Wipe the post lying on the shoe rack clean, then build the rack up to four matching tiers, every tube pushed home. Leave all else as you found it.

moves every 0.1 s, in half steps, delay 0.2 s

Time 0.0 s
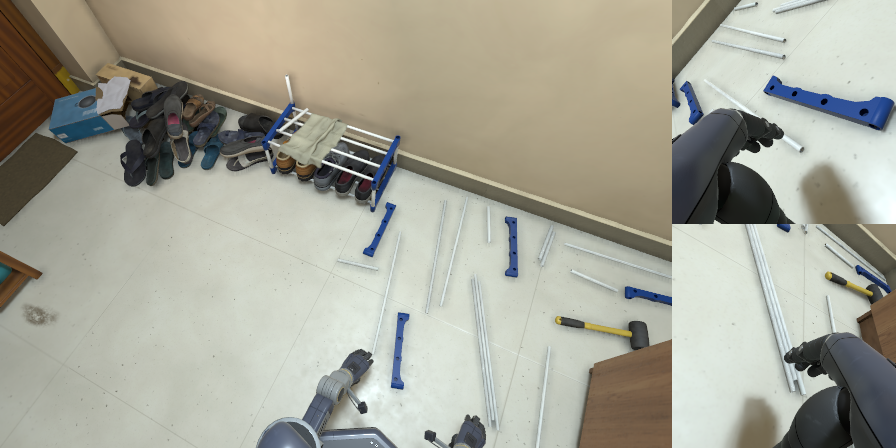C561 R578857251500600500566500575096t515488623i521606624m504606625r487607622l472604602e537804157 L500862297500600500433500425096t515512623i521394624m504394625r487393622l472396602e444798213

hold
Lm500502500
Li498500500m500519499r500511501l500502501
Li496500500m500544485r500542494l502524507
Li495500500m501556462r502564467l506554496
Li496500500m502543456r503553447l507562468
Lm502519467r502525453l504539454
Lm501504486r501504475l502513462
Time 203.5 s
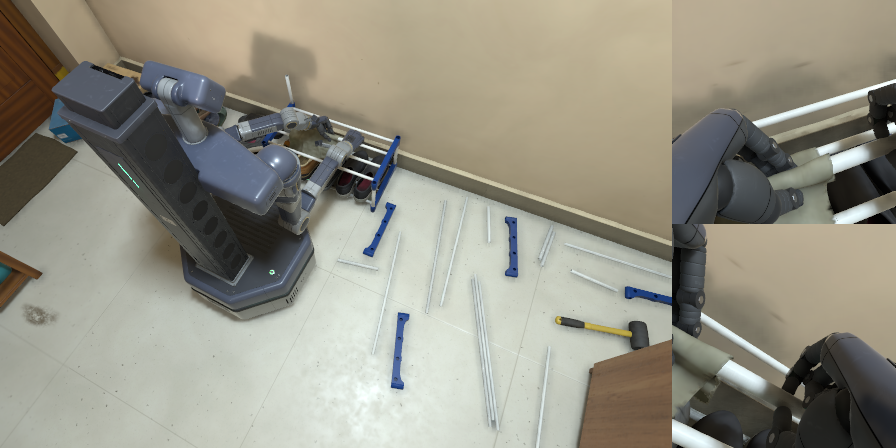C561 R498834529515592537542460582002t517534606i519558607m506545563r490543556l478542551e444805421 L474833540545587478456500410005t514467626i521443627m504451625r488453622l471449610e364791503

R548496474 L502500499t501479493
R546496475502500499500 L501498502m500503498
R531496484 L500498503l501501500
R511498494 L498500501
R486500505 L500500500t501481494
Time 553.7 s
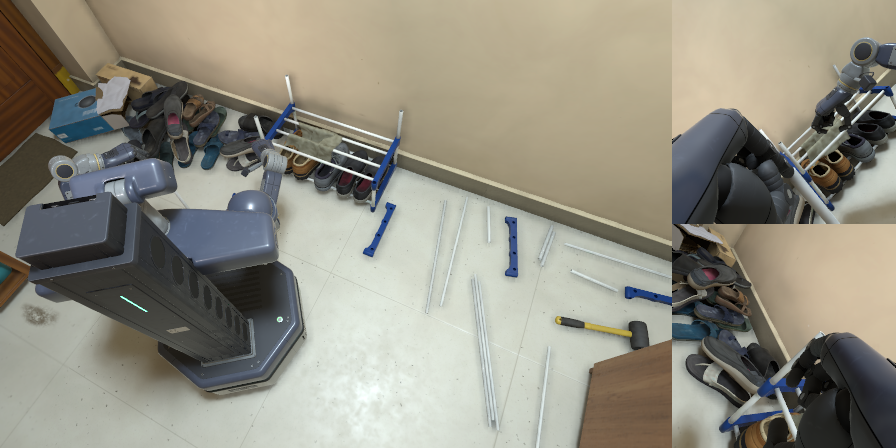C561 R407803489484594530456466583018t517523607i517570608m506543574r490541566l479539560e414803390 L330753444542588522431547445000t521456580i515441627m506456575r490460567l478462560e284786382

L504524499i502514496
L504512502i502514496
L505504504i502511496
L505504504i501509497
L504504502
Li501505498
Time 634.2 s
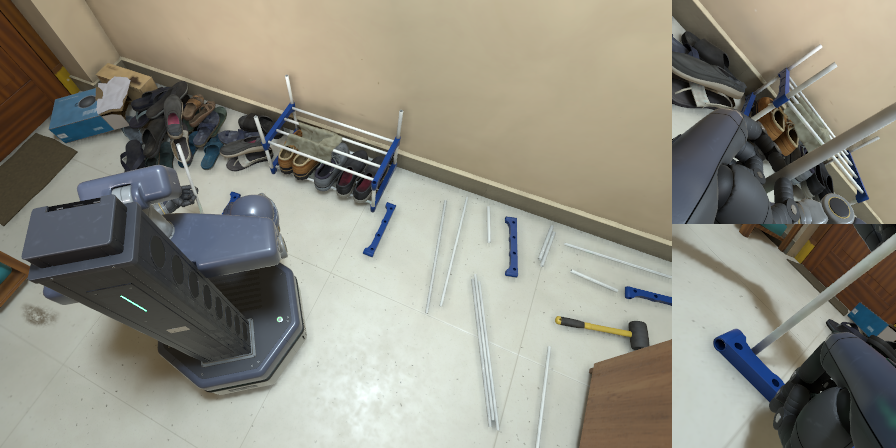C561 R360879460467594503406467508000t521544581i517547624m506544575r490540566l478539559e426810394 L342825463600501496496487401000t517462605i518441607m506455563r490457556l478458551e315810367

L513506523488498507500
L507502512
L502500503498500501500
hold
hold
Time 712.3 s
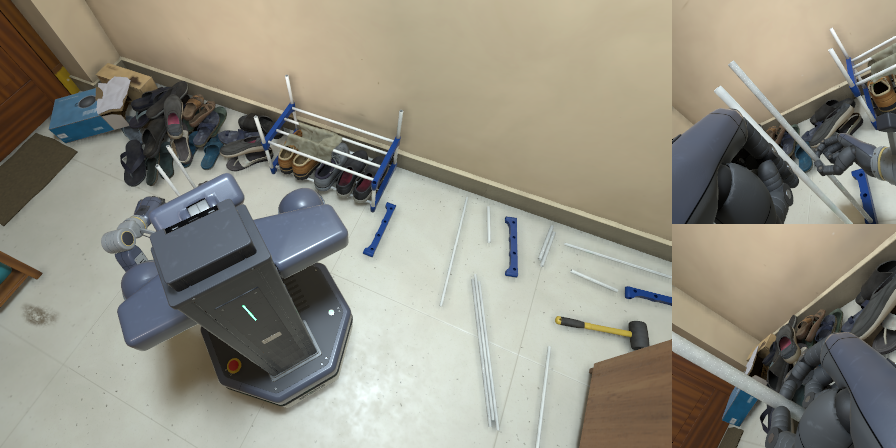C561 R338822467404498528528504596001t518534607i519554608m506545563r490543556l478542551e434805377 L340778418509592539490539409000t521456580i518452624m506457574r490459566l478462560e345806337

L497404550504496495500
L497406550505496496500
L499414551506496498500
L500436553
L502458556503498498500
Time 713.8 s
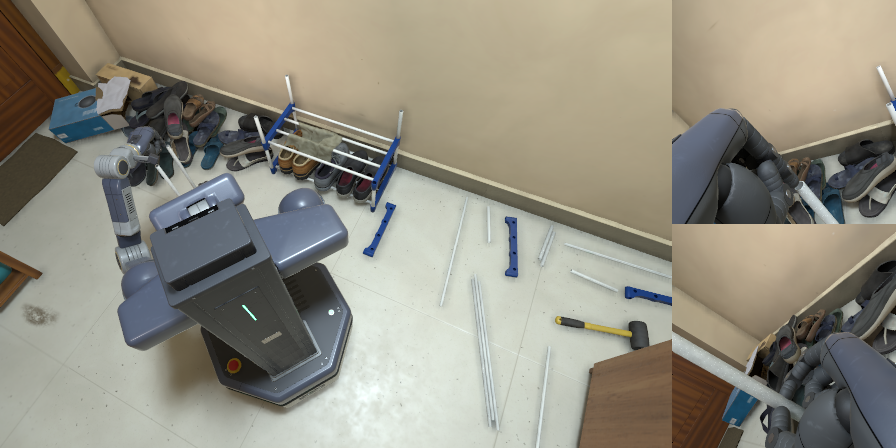C561 R338822467404498529528504596001t518534607i519554608m506545563r490543556l478542551e434806377 L340747462512590543497543410000t521456580i518452624m506457574r490459566l478462560e323775373

L502498499
hold
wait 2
L502496499
L503496498
hold
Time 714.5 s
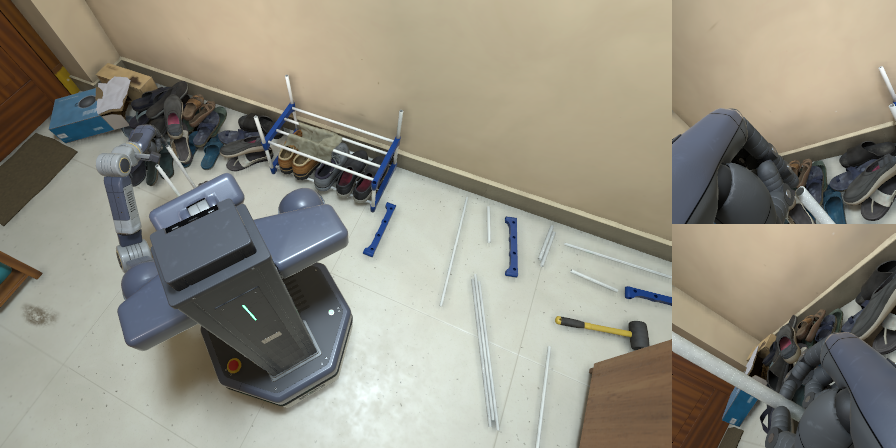C561 R338822467404498528528504596001t518534607i519554608m506545563r490543556l478542551e434806377 L340747464511589543497544410000t521456580i518452624m506457574r490459566l478462560e324775373

hold
hold
L498506504
L495514506
L494516505
L495516504
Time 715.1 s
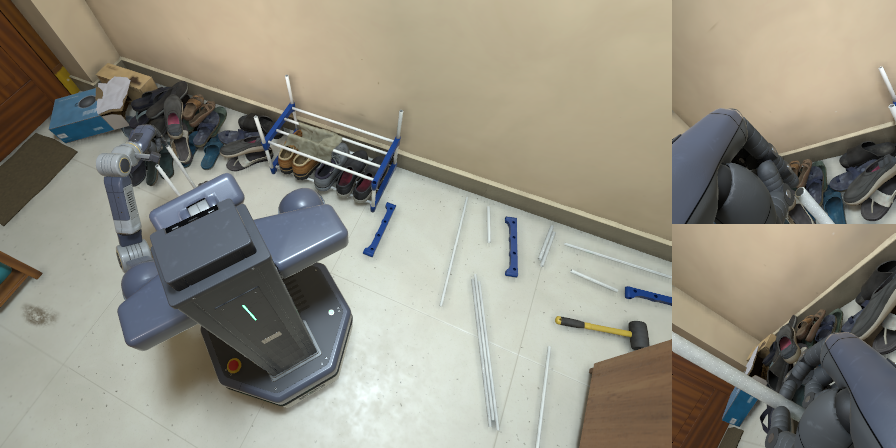C561 R338822467404498528528504596001t518534607i519554608m506545563r490543556l478542551e434806377 L340747464511589543497544410000t521456580i518452624m506457574r490459566l478462560e324775373

L497514502
Rt502512495i504484487 L500510500
Rt500504498i501494496 L502506499
Rt500499500i500501500 L502506499i499500500
Rt500498500i500502500 L502508496
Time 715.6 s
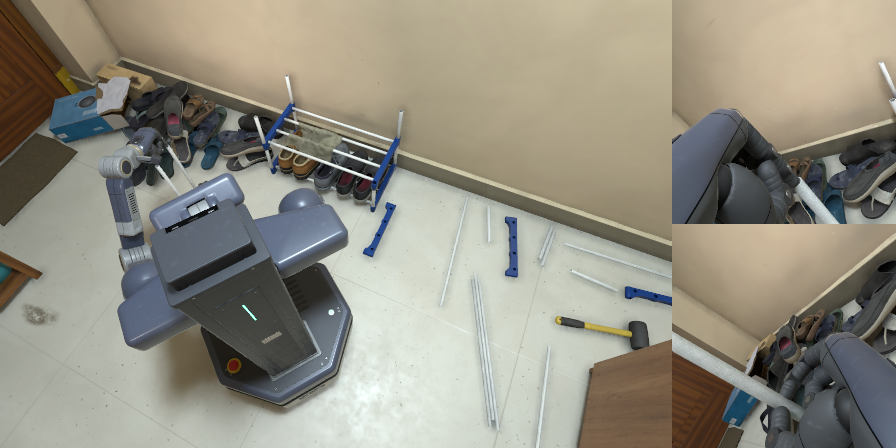C561 R338822467404498528528504596001t518533607i519554608m506545563r490543556l478542551e434806377 L339752465512589543497544410000t521456580i518452625m506457574r490459566l478462560e325778372

R502500499t500496500i500503500 L504514495
R508500497t500496499i500503499 L505520496
R518500494t499489500i498515499m500499505r500498504l500498504 L503524498i500503499
R533500490t499492500i498513499m500498507r500499504l500499503 L503526498
R544502489t500497500m500498507r500498507l501498506 L502532499i501506498
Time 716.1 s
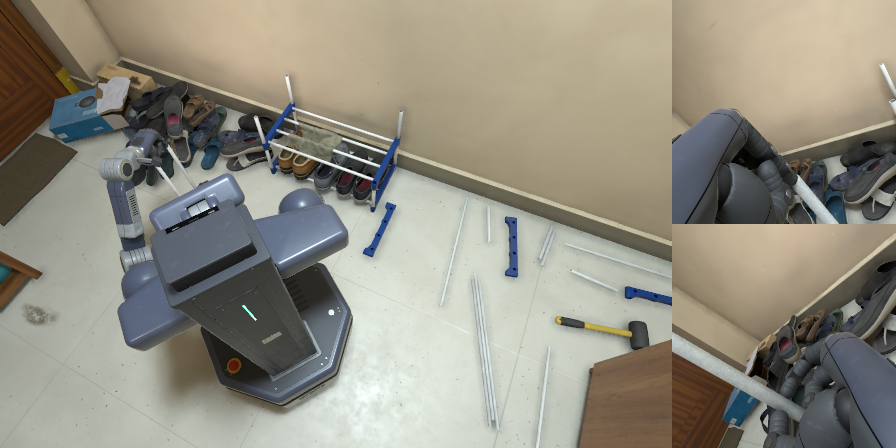C561 R339822466404498528528504596007t518529607i519558608m506545563r490543556l478542551e434806377 L339752464511589545497545411000t521456580i517449625m506457574r490459566l478462560e325779371

R547500492500498497500i500502500m500500506 L501534502
R544496499504498492500m500500505r500500504l500500503 L502536503493500500500i501508498
R534490512508496484500r500500502l500500502 L502538503
R525484526510494477500r500500502l500500502 L502540503i502512497
R519482536513494470500r500500502l501499502 L502542503i502514496
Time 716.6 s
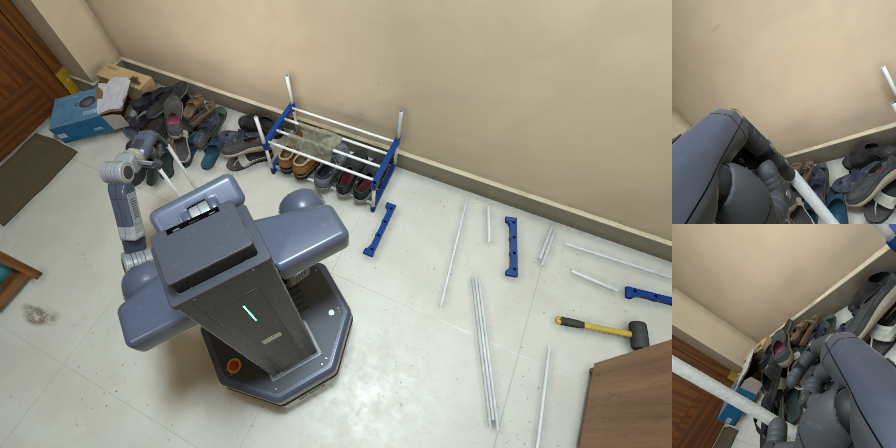C561 R350822465404501528528502596018t517524607i517570608m506543572r490541563l479539557e445809373 L339752464511588547497547412000t521456580i516443627m506457574r490459566l478462560e326781370

R516482538513494468500r500500502 L502544503i502515496
R518482537513492468500 L501546504i502514496
R522482536513492468500 L501548504i502515495
R527484532515492466500 Li503517495
R528484527515492466500 Li503518494
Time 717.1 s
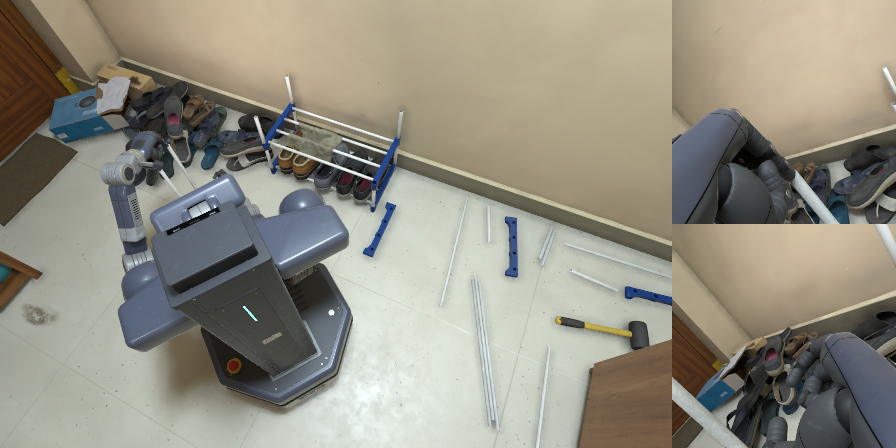C561 R355818473406524523519483597018t517524607i517570608m506543574r490541566l479539559e447810377 L339752463511587548497548413000t521456580i516444627m506457574r490459566l478462560e326782369

R531486524513490468500 Li504521493
R533486520513488468500 Li504522492
R536488518513488468500 Li503522492
R536488515514488469500 Li501522491
R540490513514488469500 Li501523490
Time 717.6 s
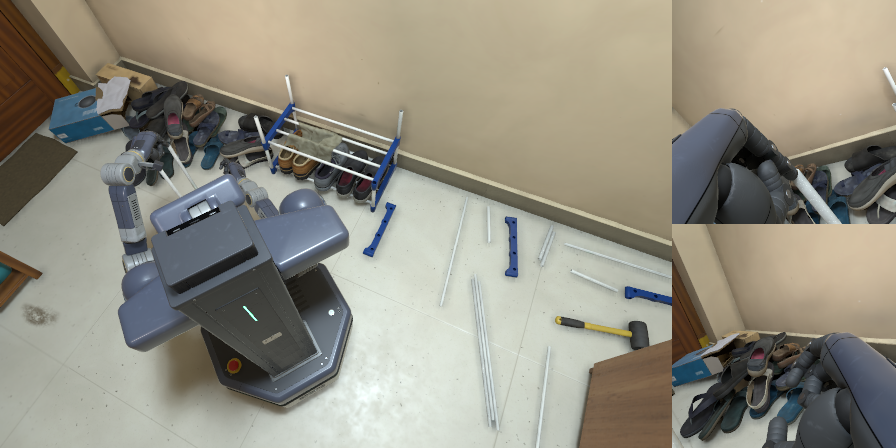C561 R364814480415550520503467594018t517524607i517570608m506543574r490541566l479539559e451811383 L339752463511587548497549413000t521456580i519445627m506457574r490459566l478462560e326782369

R543490510513488468500 Li503524490
R544490509513488468500 Li505523489
R545490506513488468500 Li504521490
R547492502513486468500 Li504519491
R550492500511484469500
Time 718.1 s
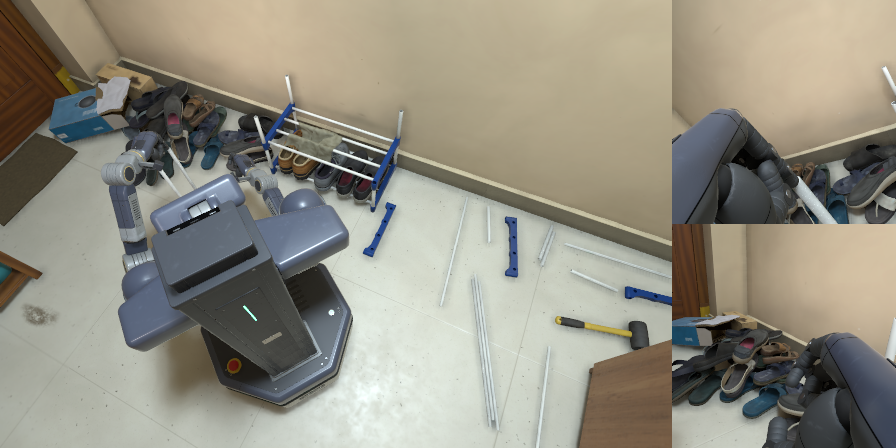C561 R376812483432570519481457588018t517524607i517570608m506543574r490541566l479539559e453811386 L339753464511587548497548412000t521456580i517453624m506457574r490459566l478462560e326782369

R550494497511484469500 Li504519491
R549494495511486469500
R552494493510484467500
R554494489509484468500
R552496489508484471500
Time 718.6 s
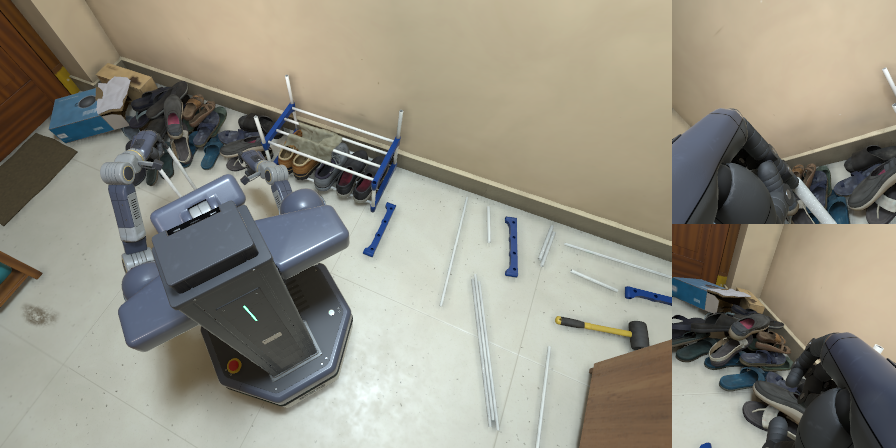C561 R391810483453586521456456578018t517524607i517570608m506543574r490541566l479539559e453811388 L339752464511587548497549413000t521456580i517454624m506457574r490459566l478462560e326781370

R547498489508484471500 Li504517492
R537498492506488478500
R524500495505492486500
R512502499
Li504516492
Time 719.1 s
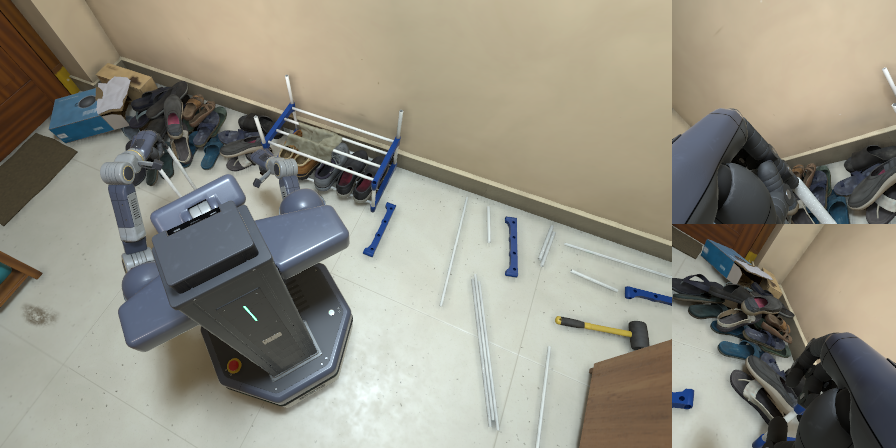C561 R405809480473593524435464567018t517524607i517570608m506543574r490541566l479539559e454811390 L339752464511587548497548413000t521456580i517453624m506457574r490459566l478462560e326781370

R498502501499500498500
Li503516492
Li504518491
hold
Li504519491
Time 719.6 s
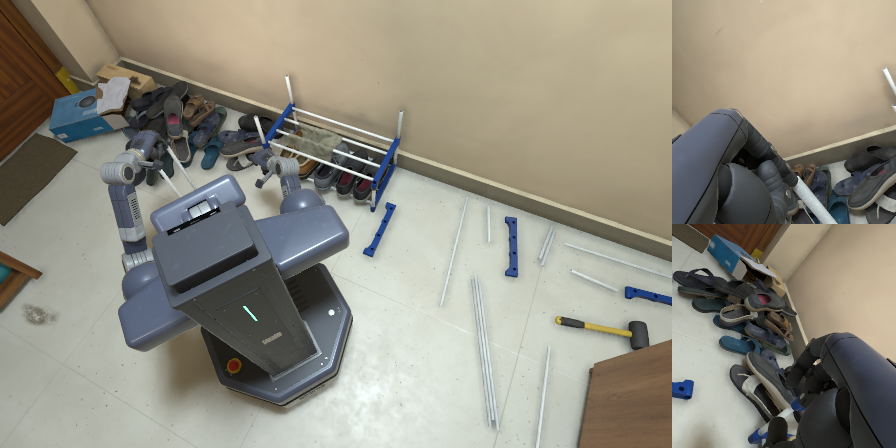C561 R407809480476594524433466565018t517524607i517570608m506543574r490541566l479539559e454811390 L339752464511587548497549413000t521456580i517450625m506457574r490459566l478462560e326781369

hold
R498506501
hold
R498504501
Li504520491
hold
L501548504
L504532505i505521490
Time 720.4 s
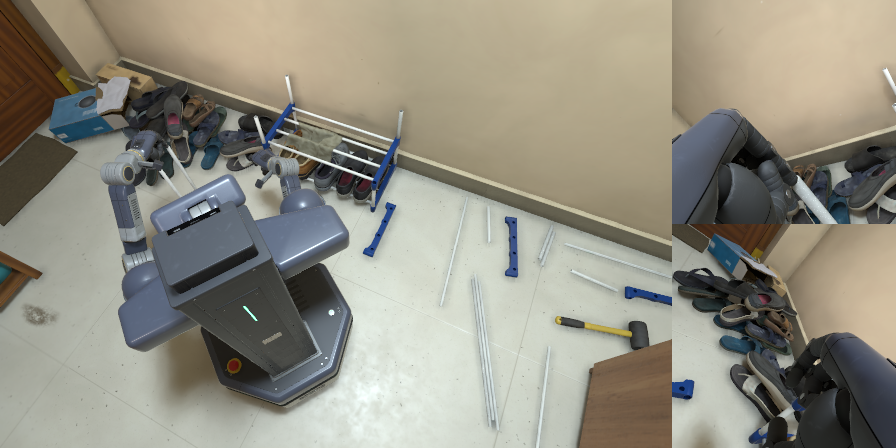C561 R407809480476594524433466565018t517524607i517570608m506543574r490541566l479539559e454811390 L339752463511587548497549413000t521456580i517450625m506457574r490459566l478462560e326781369

L505518504
L505512504i504518491
L501508502
L500510500i503512493
L500514500i502509495
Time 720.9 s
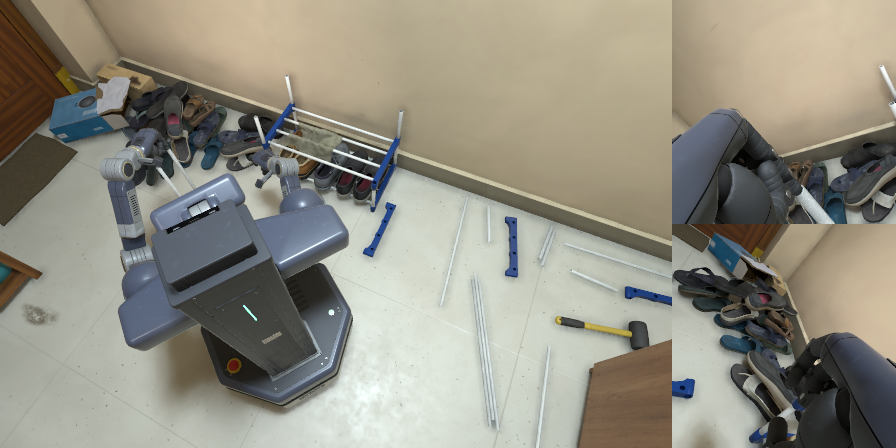C561 R407809480476594524433466566018t517524607i517570608m506543574r490541566l479539559e454811390 L340751464511589545497545411000t521456580i519462621m506457574r490459566l478462560e325779372

L500520497i502507496
L500528497i502506497
L499532498i501505498
L499538498i501504498
L499540498i501505498
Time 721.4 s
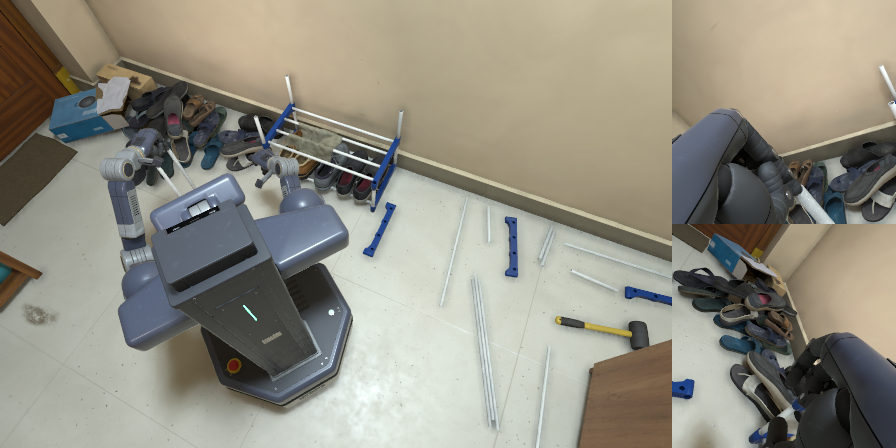C561 R407809480476594524433466566018t517524607i517570608m506543574r490541566l479539559e454811390 L340751464511589545497546411000t521457581i518459622m506457574r490459566l478462560e325779371

L499542498
L500544500i501506497
L501546502
L501548502i501510496
L501550502i502511496
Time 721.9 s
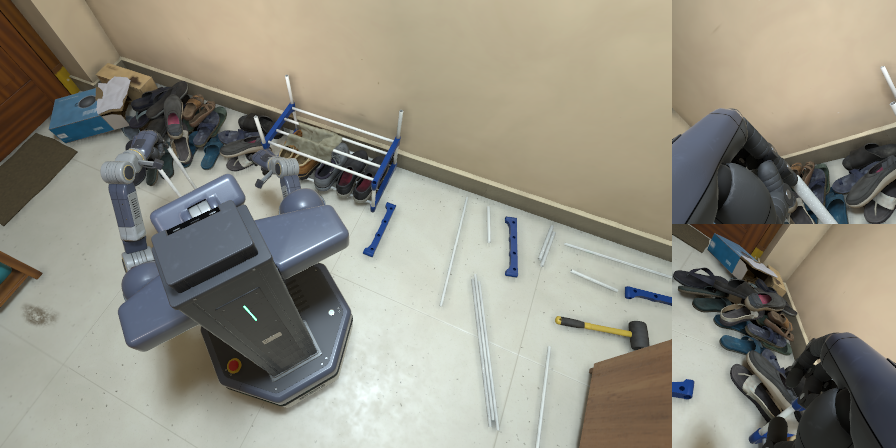C561 R407809480476594524433466566018t517524607i517570608m506543574r490541566l479539559e454811390 L340752463511588547497547412000t521456580i516448626m506457574r490459566l478462560e326781370

L501548504i502514495
Li502516495
Li503518494
Li503519493
Li503519493
L502542503i504520493
L503532500i504521492
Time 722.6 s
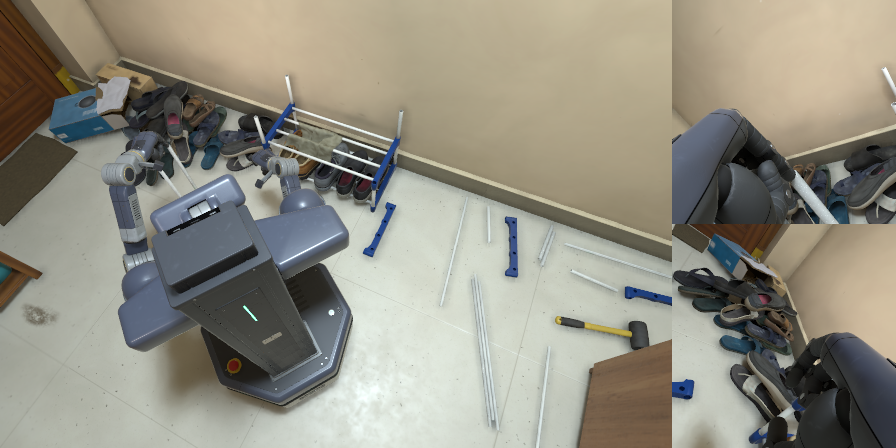C561 R407809480476594524433466565018t517524607i517570608m506543574r490541566l479539559e454811390 L340752463511587548497549413000t521456580i516444627m506457574r490459566l478462560e326782369

L503520498i503521492
L503512500i499521491
L501510502i504519491
L500510500i504516492
L500514500i503512494
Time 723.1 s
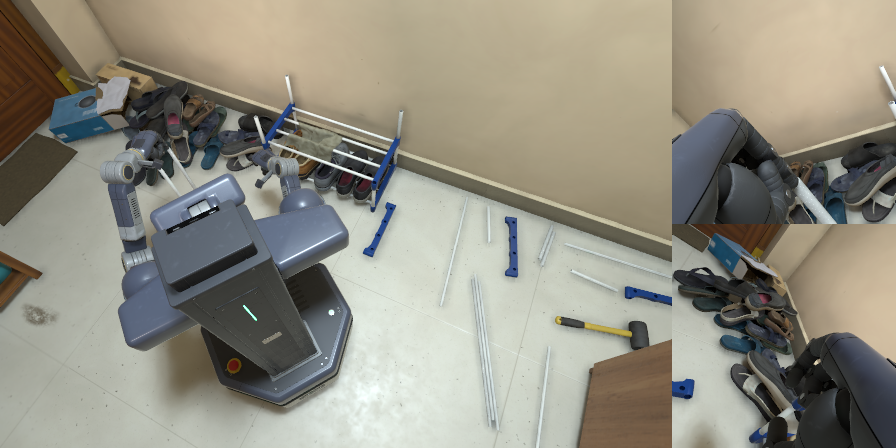C561 R407809480476594524433466566018t517524607i517570608m506543574r490541566l479539559e454811390 L340751463511588546497546411000t521456580i518455624m506457574r490459566l478462560e326780371

L502524499
L500532497i502507497
L499538496i502507496
L499540498i502508496e502518483
L499544498i502509496
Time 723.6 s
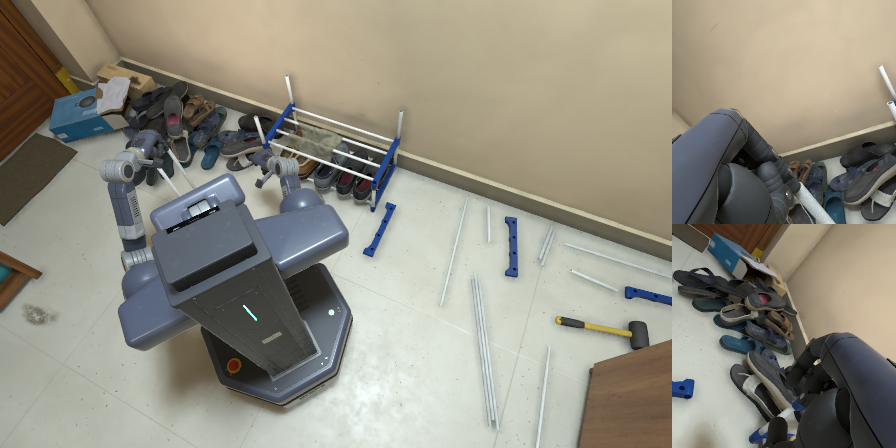C561 R407809480476594524433466566018t517524607i517570608m506543574r490541566l479539559e454811390 L340751463511588545497546411000t521457581i518457623m506457574r490459566l478462560e326780371

L500548500i503513494
L501550502
L501550502
L500552503i504520492
L500554503i504522492
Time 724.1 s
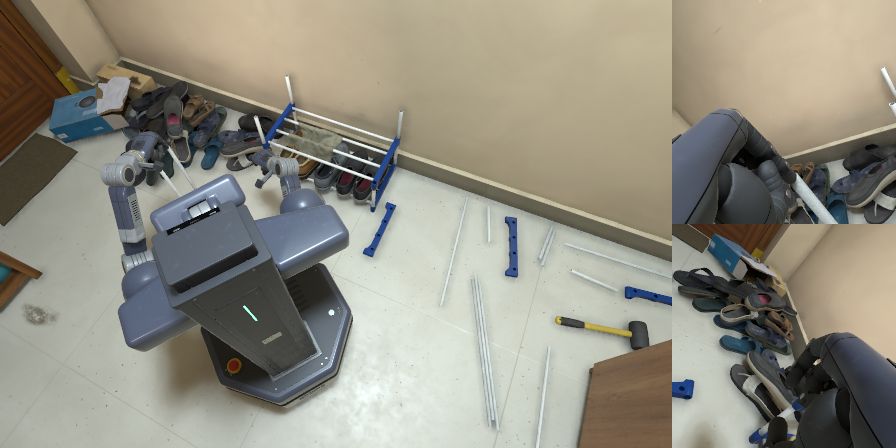C561 R407809480476594524433466565018t517524607i517570608m506543574r490541566l479539559e454811390 L340752462511587548497548412000t521456580i516446626m506457574r490459566l478462560e326782369

Li505523491
hold
L501554504
hold
L502550506i504520491
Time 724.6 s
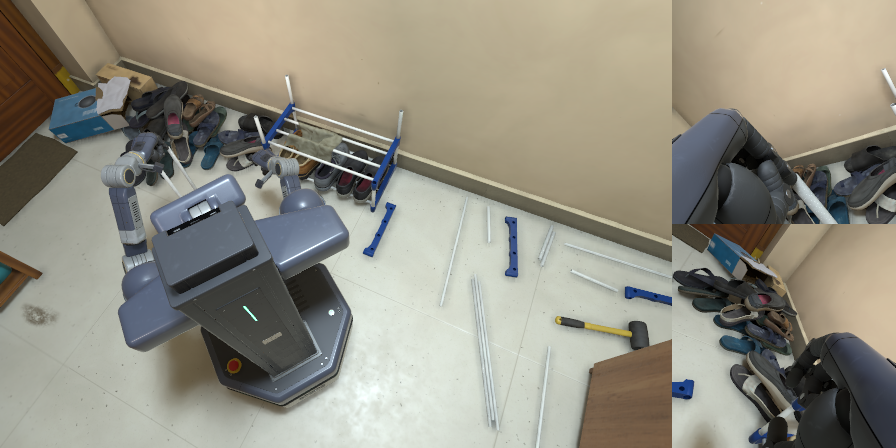C561 R407809480476594524433466565018t517524607i517570608m506543574r490541566l479539559e454811390 L340752462511587549497549413000t521456580i517449625m506457574r490459566l478462560e326782368

L503536508
L506522508i505521491
L506516508i505521490
L502512506i504517491
Li505517491
Li504514492
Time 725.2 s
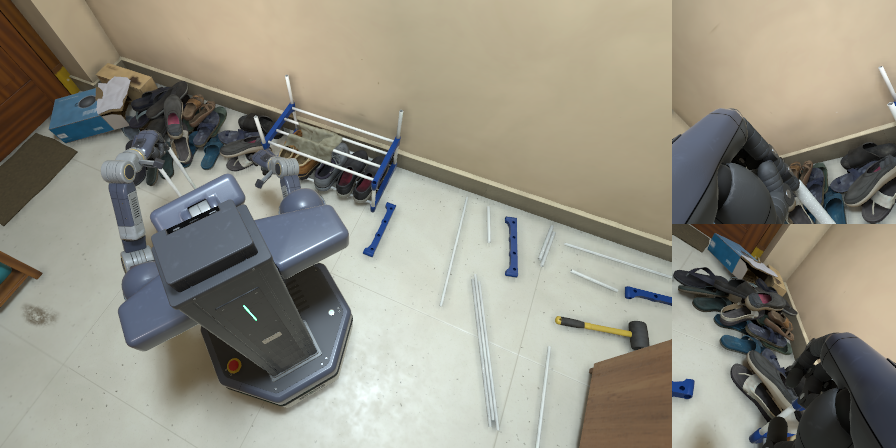C561 R407809480476594524433466566018t517524607i517570608m506543574r490541566l479539559e454811390 L341751463511588546497546411000t521456580i518457623m506457574r490459566l478462560e325780371

L500526497
L500534497i503510494
L500540497i502508496
L499546498i502507496
L499550498i502508496
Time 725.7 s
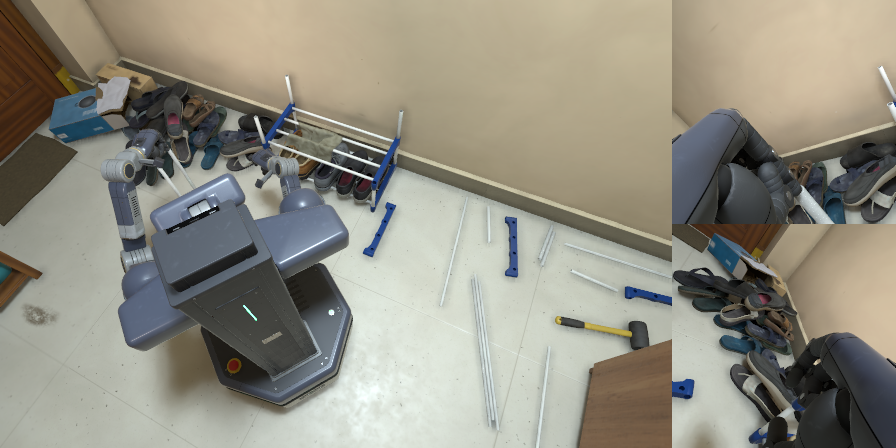C561 R407809480476594524433466566018t517524607i517570608m506543574r490541566l479539559e454811390 L341751463511588546497546411000t521457581i519461621m506457574r490459566l478462560e325780371

L499552498i502510496
L500554500i502510496
L501554504
L501556504
L502558503i502514494
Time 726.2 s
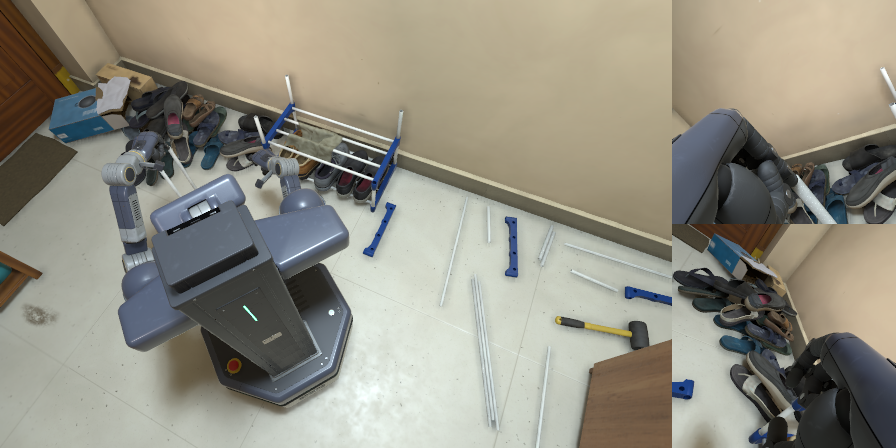C561 R407809480476594524433466565018t517524607i517570608m506543574r490541566l479539559e454811390 L341752462511587548497548412000t521456580i517451625m506457574r490459566l478462560e326782369

hold
hold
L502556506i500519493
Li501521492
L502550506
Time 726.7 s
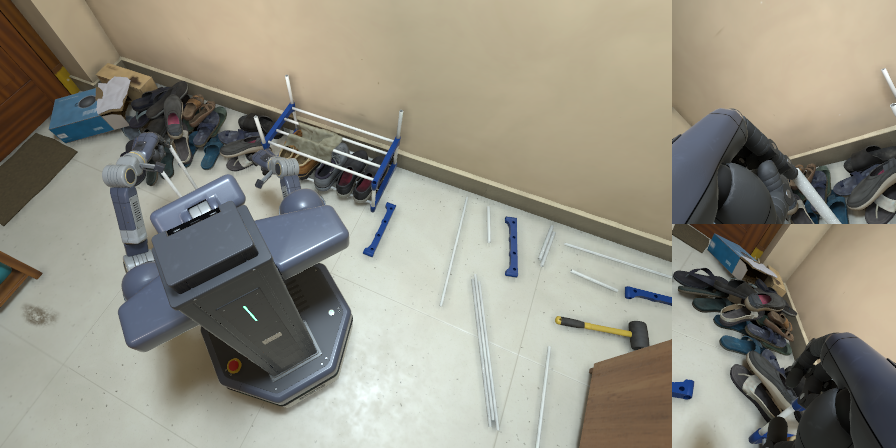C561 R407809480476594524433466565018t517524607i517570608m506543574r490541566l479539559e454811390 L340752462511587549497549413000t521456580i519443627m506457574r490459566l478462560e326783369

L499532508i504523492
L496518511i497525489
L497512510i499522490
L499510506i506518491
L501512502i505515492
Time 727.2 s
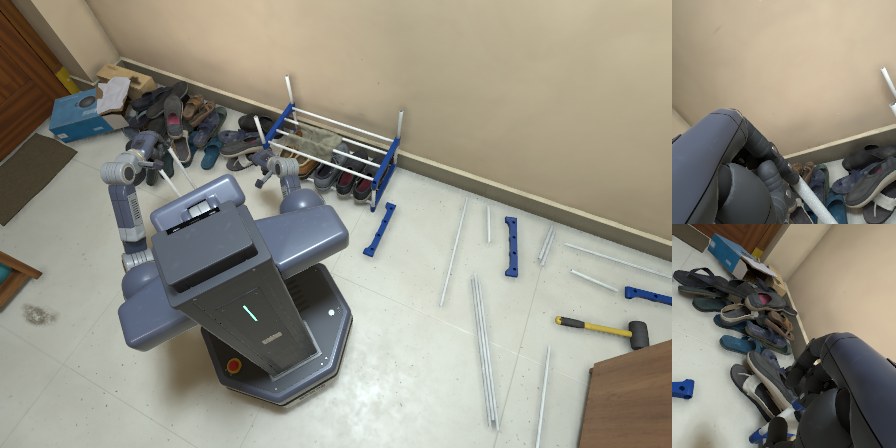C561 R407809480476594524433466566018t517524607i517570608m506543574r490541566l479539559e454811390 L340751463511588547497547412000t521456580i517452624m506457574r490459566l478462560e326781370

L502516499i505512493
L500526497
L500534497i503507496
L499540498i503505497
L499546498i502504498
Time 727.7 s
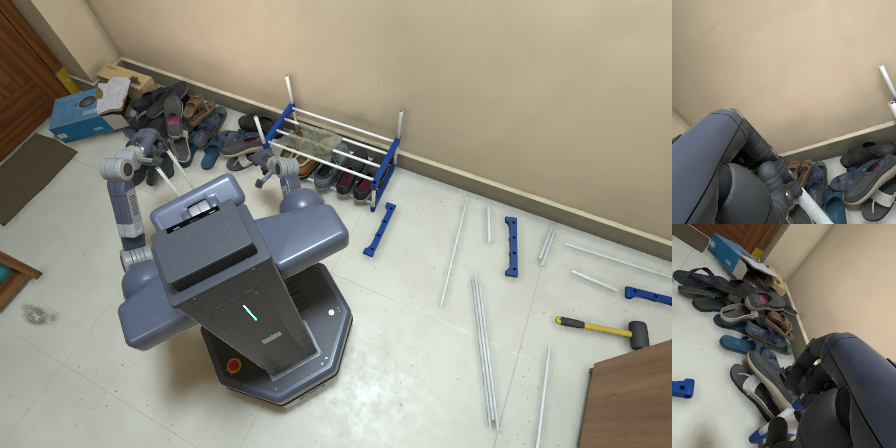C561 R407809480476594524433466566018t517524607i517570608m506543574r490541566l479539559e454811390 L340751464511589545497546411000t521457580i519464619m506457574r490459566l478462560e325779371

L499548498i502506497
L499552498i501507497
L500554500i501507497
L500554503
L501556504i497511496
